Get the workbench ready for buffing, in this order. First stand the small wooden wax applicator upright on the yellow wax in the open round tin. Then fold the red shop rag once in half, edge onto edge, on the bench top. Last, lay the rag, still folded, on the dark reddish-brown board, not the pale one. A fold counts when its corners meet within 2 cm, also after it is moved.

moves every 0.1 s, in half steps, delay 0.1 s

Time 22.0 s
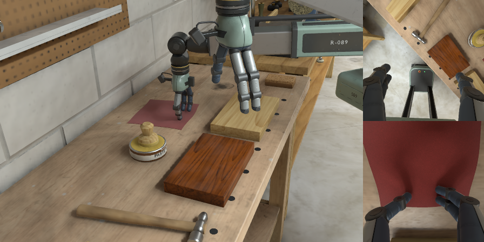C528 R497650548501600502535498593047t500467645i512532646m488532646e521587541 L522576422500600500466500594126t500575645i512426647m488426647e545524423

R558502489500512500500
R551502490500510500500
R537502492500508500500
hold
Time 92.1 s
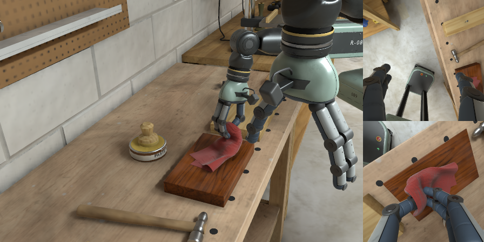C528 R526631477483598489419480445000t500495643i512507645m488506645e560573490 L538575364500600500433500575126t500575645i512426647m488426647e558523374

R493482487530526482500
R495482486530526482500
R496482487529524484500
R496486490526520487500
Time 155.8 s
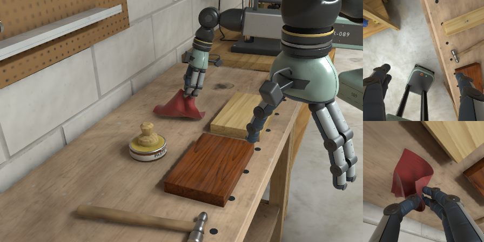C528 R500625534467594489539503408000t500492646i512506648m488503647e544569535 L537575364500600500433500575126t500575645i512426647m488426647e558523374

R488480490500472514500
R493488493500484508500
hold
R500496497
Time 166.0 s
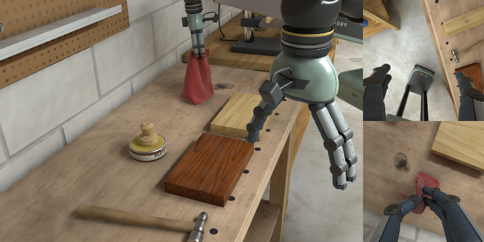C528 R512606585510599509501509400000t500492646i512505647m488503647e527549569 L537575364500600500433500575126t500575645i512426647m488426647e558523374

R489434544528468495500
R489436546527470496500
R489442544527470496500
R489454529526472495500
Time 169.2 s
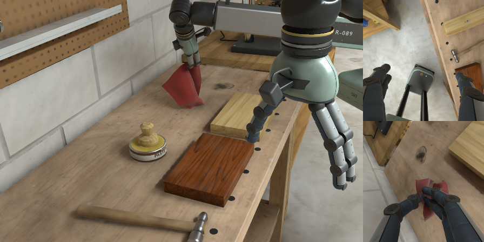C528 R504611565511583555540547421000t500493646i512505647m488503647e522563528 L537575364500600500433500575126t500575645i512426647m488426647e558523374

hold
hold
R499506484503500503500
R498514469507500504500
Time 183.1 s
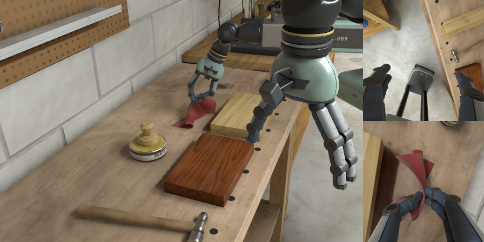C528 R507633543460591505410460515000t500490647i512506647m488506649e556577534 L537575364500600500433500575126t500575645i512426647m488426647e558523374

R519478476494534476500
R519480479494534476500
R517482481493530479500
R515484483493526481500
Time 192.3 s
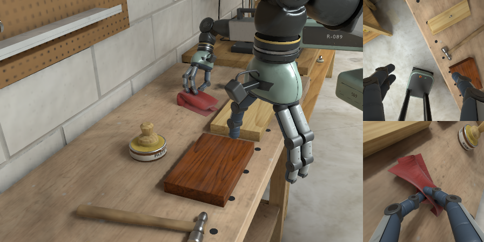C528 R508643575475581447418453467007t500494645i512507647m488530647e543591592 L526582379493600502448495585114t500567646i512436647m488436647e551530387

L439540610505532514500t500497500i500504500m500504500
L443540614505532514500t500497500i500504500m500504500
L446538615505532514500t500497500i500504500m500504500
L452538618505532514500t500497500i500504500m500504500
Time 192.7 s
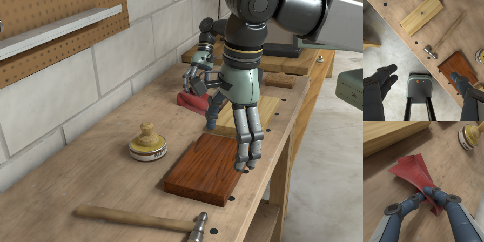C528 R508643575475581447418453467007t500494645i512507647m488530647e543591592 L515589399486599507467489594105t500563646i512440647m488440647e546537402

L456536619505530514500t500497500i500504500m500504500
L460534621507530516500t500497500i500504500m500504500
L464534622507530516500t500497500i500504500m500504500
L470534622507530516500t500497500i500504500m500504500
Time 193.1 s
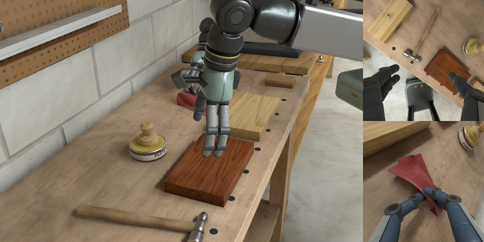C528 R508643575475581447418453467007t500494645i512507647m488530647e543591592 L507596420479597513486484598097t500559646i512445647m488445647e543544417

L474534624507530516500t500502500i500505500m500505500
L478534625507528513500i500505500m500505500
L482532627508528514500i500505500m500505500
L488532627508528514500i500505500m500505500
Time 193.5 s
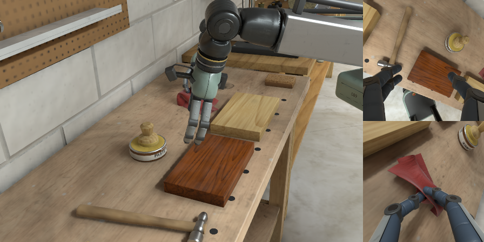C528 R508643575475581447418453467007t500494645i512507647m488530647e543591592 L502602442474594521505480598093t500560646i512450647m488450647e542550432

L491530627508528514500i500505500m500505500
L497528627508526514500i500505500m500505500
L501530629507526513500i500505500m500505500
L506530629508526514500i500505500m500505500
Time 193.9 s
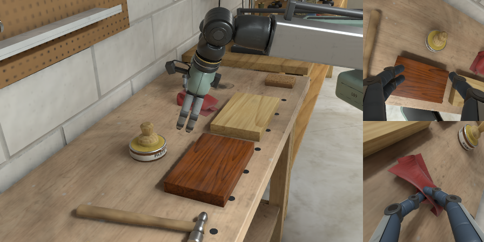C528 R508643575475581447418453467007t500494645i512507647m488530647e543591592 L500608465470591530523477595088t500561646i512455647m488455647e543557447

L509528629508526514500i500505500m500505500
L514528628508524514500i500505500m500505500
L518526626508524514500i500505500m500505500
L524526627510524513500i500505500m500505500
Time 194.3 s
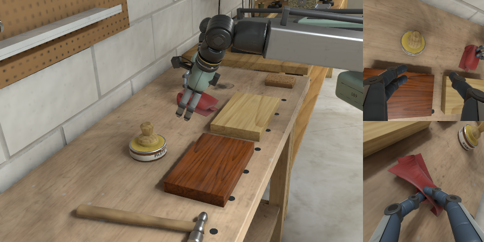C528 R508643575475581447418453467007t500494645i512507647m488530647e543591592 L501613488468587538539476589083t500561646i512461647m488461647e546563462

L528526625510524513500i500505500m500505500
L533526625510524513500i500505500m500505500
L538526624508524514500i500505500m500505500
L542524623510522513500i500505500m500505500
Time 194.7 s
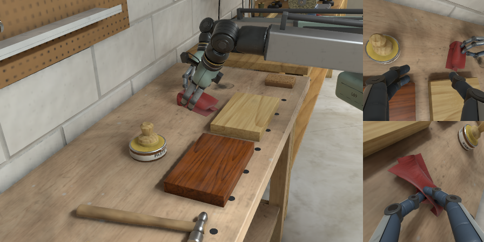C528 R508643575475581447418453467007t500494645i512507647m488530647e543591592 L506618511468582547553475581078t500561646i512466647m488466647e551570476

L545524620510522513500i500505500m500505500
L542528614508520512500i500505500m500505500
L538532604507518510500i500505500m500505500
L522542587506512506500i500505500m500505500
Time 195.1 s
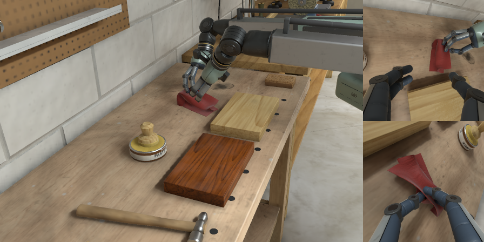C528 R508643575475581447418453467007t500494645i512507647m488530647e543591592 L514622532468577555565476572072t500561646i512472647m488472647e556577490

L505552567504508504500i500505500m500505500
L490560551i500505500m500505500
L485564542i500505500m500505500
L483560538i500505500m500505500
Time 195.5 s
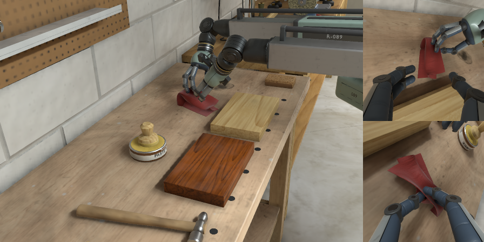C528 R508643575475581447418453467007t500494645i512507647m488530647e543591592 L514632544469576558569476568066t500561646i512477647m488477647e555586498

L486552532i500505500m500505500
L490534521i500505500m500505500
L497516508i500505500m500505500
Li500505500m500505500
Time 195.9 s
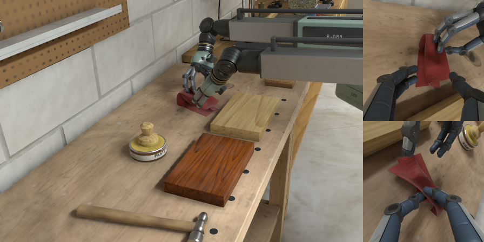C528 R508643575475581447418453467007t500494645i512507647m488530647e543591592 L512641550469576558569476568061t500561646i512483647m488483647e553592502

Li500505500m500505500
Li500506500m500506500
Li500506500m500506500
Li500506500m500506500
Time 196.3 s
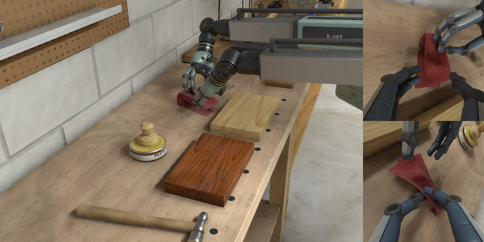C528 R508643575475581447418453467007t500494645i512507647m488530647e543591592 L512641550469575558569476568055t500561646i512489647m488489647e553592502

L500496497i500506500m500506500
L499496496t500489500i500502499m500502499
Lt500479499i500507496m500507496
Lt500488500i500502500m500502500
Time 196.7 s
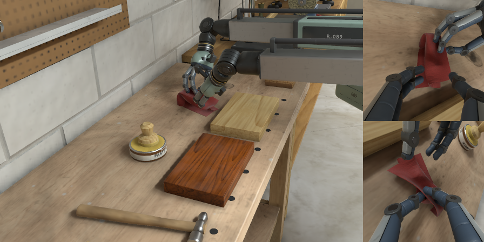C528 R508643575475581447418453467007t500494645i512507647m488530647e543591592 L512641550469575558569476568045t500556646i512494646m488494646e553592502

Lt500493500
Lt500495500
Lt500496500
Lt500496500
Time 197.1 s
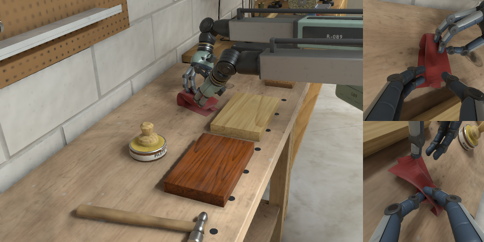C528 R508643575475581447418453467007t500494645i512507647m488530647e543591592 L512641549469575558569476568030t500543646i512496647m488496647e553592502

Lt500495500
hold
Lt500495500
Lt500495500
Lt500495500
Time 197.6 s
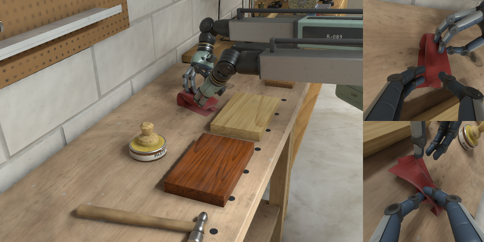C528 R508643575475581447418453467007t500494645i512507647m488530647e543591592 L512641549469575558569476568025t500537646i512496647m488496647e553592502

Lt500495500
Lt500494500
Lt500494500
Lt500494500
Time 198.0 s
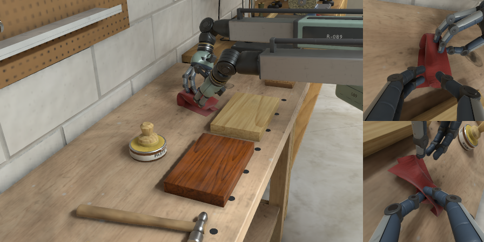C528 R508643575475581447418453467007t500494645i512507647m488530647e543591592 L512641549469575558569476568018t500531646i512496647m488496647e553592502

Lt500494500
Lt500494500
Lt500494500
Lt500494500
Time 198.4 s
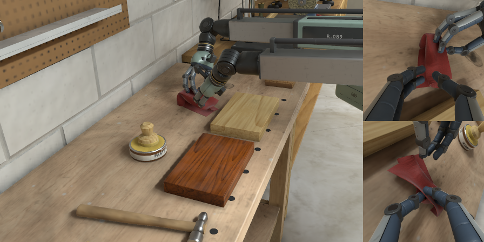C528 R508643575475581447418453467007t500494645i512507647m488530647e543591592 L512641549469575558569476568011t500524646i512496647m488496647e553592502

Lt500494500
Lt500494500
Lt500494500
L503502497t500494500
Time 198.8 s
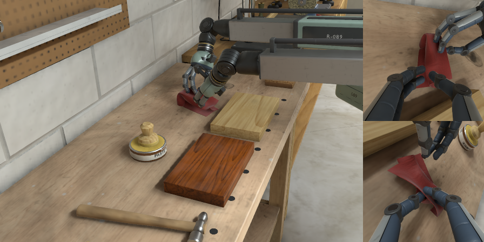C528 R508643575475581447418453467007t500494645i512507647m488530647e543591592 L512641549469575558569476568004t500517646i512496647m488496647e553592502

L506516497t500494500
L506528497t500494500
L504534499t500494500
L503528497t500494500
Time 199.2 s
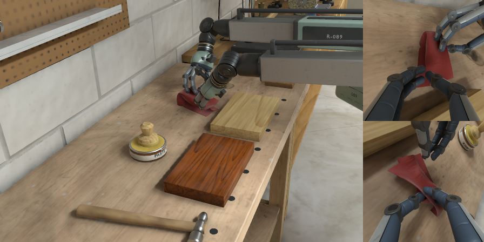C528 R508643575475581447418453467007t500494645i512507647m488530647e543591592 L513644549469575558569476568000t500510646i512496647m488496647e553596502

L501516499t500490495i500508496m500508496
Lt500486492i500512494m500512494
Lt500486492
Lt500484490i500513493m500513493
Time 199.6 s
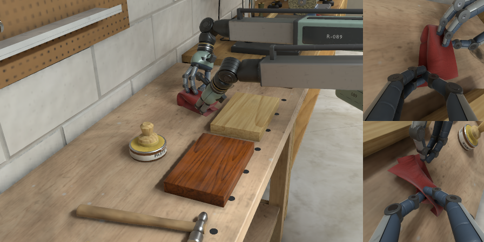C528 R508643575475581447418453467007t500494645i512507647m488530647e543591592 L513647549469575558569476568000t500504644i512499645m488499645e554598502

Lt500490495i500508496m500508496
Lt500497499i500502499m500502499
L500500497t500502500i500499500m500499500
L500502497t500501500i500499500m500499500
L500504497
L501504499
L501504499
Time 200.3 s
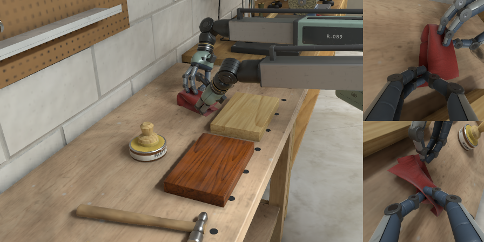C528 R508643575475581447418453467007t500494645i512507647m488530647e543591592 L513648549469575558569476568000t500506644i512497646m488497646e553598502

L501504499
hold
Lt500498500i500504500m500504500
Lt500488495i500512496m500512496
